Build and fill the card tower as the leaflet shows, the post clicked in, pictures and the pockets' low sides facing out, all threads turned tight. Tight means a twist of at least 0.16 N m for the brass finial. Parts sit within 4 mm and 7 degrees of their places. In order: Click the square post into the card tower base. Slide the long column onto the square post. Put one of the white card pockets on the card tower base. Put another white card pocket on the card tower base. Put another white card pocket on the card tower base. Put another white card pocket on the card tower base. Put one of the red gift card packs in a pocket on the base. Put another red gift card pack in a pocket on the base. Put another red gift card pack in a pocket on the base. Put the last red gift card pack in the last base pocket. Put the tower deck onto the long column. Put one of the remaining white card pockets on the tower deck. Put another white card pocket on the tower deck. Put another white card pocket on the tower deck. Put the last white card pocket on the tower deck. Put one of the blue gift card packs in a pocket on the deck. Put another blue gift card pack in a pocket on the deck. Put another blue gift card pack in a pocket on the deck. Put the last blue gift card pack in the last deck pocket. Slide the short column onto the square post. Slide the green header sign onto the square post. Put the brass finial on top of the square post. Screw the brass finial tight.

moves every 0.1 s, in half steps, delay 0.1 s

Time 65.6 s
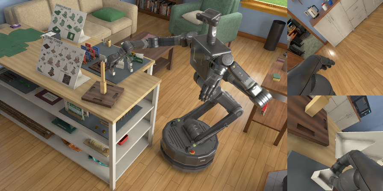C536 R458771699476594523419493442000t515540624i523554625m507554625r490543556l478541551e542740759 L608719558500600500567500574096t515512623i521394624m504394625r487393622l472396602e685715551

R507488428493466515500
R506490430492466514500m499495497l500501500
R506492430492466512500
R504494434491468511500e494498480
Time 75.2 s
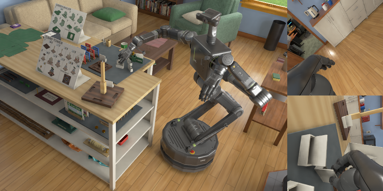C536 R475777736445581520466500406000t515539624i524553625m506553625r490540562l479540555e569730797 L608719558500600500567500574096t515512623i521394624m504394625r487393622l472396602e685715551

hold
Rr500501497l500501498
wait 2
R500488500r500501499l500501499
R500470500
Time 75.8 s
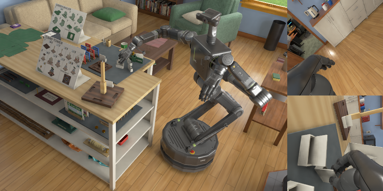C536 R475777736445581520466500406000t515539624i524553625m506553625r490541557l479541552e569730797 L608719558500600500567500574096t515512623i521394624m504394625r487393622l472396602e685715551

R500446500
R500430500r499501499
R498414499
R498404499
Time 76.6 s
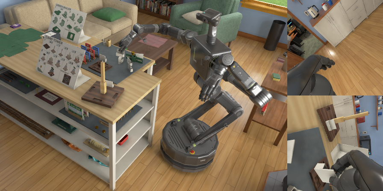C536 R475748736445581520466500406000t515540624i524553625m506553625r490542556l478542551e567724797 L608719558500600500567500574096t515512623i521394624m504394625r487393622l472396602e685715551

R501482498
hold
hold
hold
B503502505
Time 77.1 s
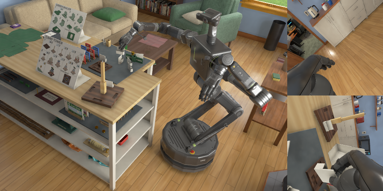C536 R475744736445581520466500406000t515540624i524553625m506553625r490542556l478542551e566723796 L608719558500600500567500574096t515512623i521394624m504394625r487393622l472396602e685715551

B511510518
B522521536
B532531552
B537536561
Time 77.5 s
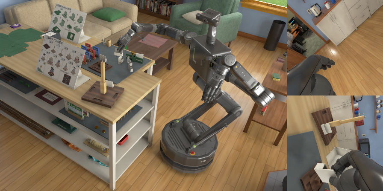C536 R472744729444581517469499405000t515539624i524553625m506553625r490542556l478542551e558723788 L611718555500600500564501577096t515512623i521394624m504394625r487393622l472396602e688715548

B538537562
R501500503 B533532555
B525524542
B513513523
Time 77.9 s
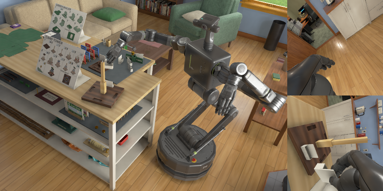C536 R456745674442581507488500401000t515540624i524553625m506553625r490542556l478542551e532723753 L625719529500600500549500587096t515512623i521394624m504394625r487393622l472396602e701715539

hold
hold
hold
hold
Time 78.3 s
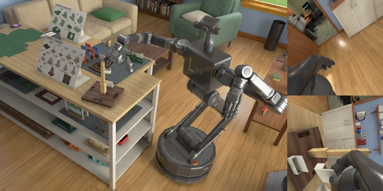C536 R454744663441581505492500400000t515540624i524553625m506553625r490542556l478542551e527723744 L629719525500600500545500589096t515512623i521394624m504394625r487393622l472396602e705715538

hold
hold
hold
R503502499
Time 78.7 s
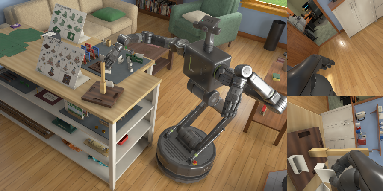C536 R454744663441581505492500400000t515540624i524553625m506553625r490542556l478542551e527723745 L629719525500600500545500589096t515512623i521394624m504394625r487393622l472396602e705715538

R513506491
R526510477502502501500
R544516461504504500500
R560520446506506501500
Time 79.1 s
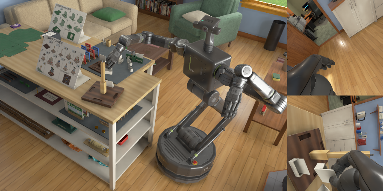C536 R456745661441581505491500400000t515540624i524553625m506553625r490542556l478542551e527723744 L629719525500600500545500589096t515512623i521394624m504394625r487393622l472396602e705715538

R570526433508508502500
R572530421510508502500
R564536408512510503500
R547538403513512501500
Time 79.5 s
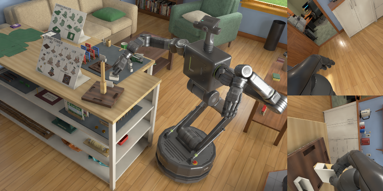C536 R471750647441579514486506401000t515540624i524553625m506553625r490542556l478542551e523726738 L629719525500600500545500589096t515512623i521394624m504394625r487393622l472396602e705715538

R521546397514514502500m500494497r500501499l500500499
R488548402517514501500e459524373
R455546411515514500500e469514380
R426542426513512501500e479506393
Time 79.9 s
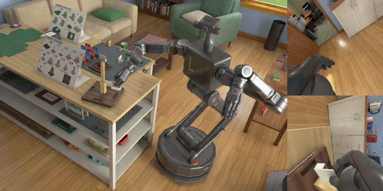C536 R473759628442577527477516404000t515539624i524553625m506553625r490543556l478542551e514733716 L629719524500600500545500589096t515512623i521394624m504394625r487393622l472396602e705715538

R407538444511510501500
R399534456511508501500
R403526467508506502500
R414524476505504503500
